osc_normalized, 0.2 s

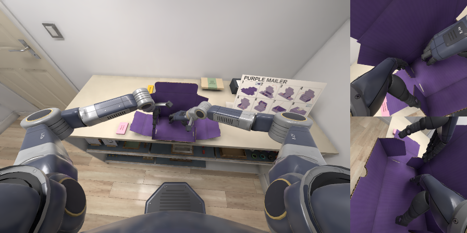R 493 -26 18, 0 0 -100, 47 88 0, 96, tips 17 -14 120, 21 112 121, 2 122 119, -13 114 118, -28 111 97. L 492 108 95, -23 2 -97, -97 7 23, 96, tips 15 15 122, 21 -108 123, 4 -105 124, -12 -110 120, -28 -107 100. Base. Head 0 54. Camera 106 0 652, 59 0 -81, 0 -100 0

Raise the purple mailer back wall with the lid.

[-0.004, -0.006, 0.205, 0.000, 0.000, 0.000, -0.93, -0.010, 0.030, 0.017, -0.001, -0.086, 0.020, 0.008, -0.083, 0.024, 0.000, -0.062, 0.011, 0.000, -0.066, 0.037, -0.005, -0.004, 0.003, 0.000, 0.000, 0.000, -1.00, 0.000, 0.000, 0.000, 0.000, 0.000, 0.000, -0.003, -0.008, 0.000, 0.000, 0.000, 0.000, 0.000, 0.000, 0.000, 0.000, 0.000, 0.000, 0.000, 0.000]
